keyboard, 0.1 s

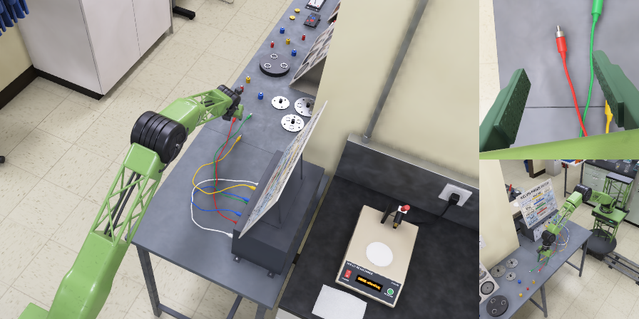R 45 1442 1349, 13 87 48, 96 1 -27, 68. Base. Camera 1509, 4 79 61, 100 -5 0

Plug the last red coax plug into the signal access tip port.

> d4 f11 w9 e1 x39
